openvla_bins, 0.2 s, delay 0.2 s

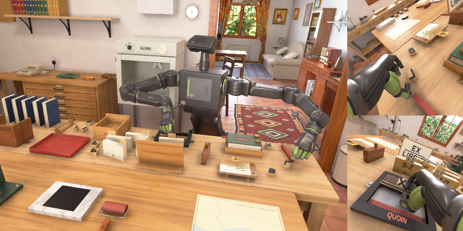R -4 117 1427, 24 97 0, -22 6 -97, 2, tips 18 33 107, 19 55 108, 6 45 63, -10 43 56, -22 41 51. L 553 199 1194, -30 85 44, 52 -24 82, 31, tips 16 -15 107, 16 -78 108, 6 -44 74, -10 -40 66, -21 -39 60. Base. Camera 643, 3 -93 -36

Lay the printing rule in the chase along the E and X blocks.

118 118 126 128 128 128 44 128 126 128 127 134 128 128 127 133 128 126 132 128 127 131 123 139 131 129 127 127 82 128 128 128 128 128 128 128 128 128 128 128 128 128 128 128 128 128 128
